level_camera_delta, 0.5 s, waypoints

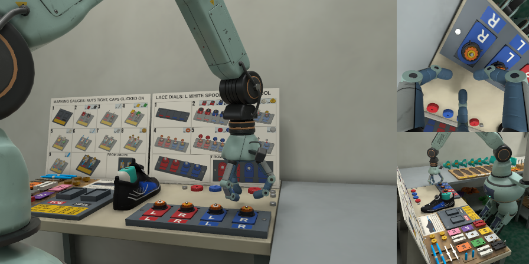R 97 225 700, 0 100 0, -97 0 23, 43, tips 0 -29 133, 25 15 132, -26 15 133. Base. Camera 265, 0 10 100, 100 4 0

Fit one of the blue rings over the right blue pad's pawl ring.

R501517686500448500500t500500500i500500500m500500500 B500500500
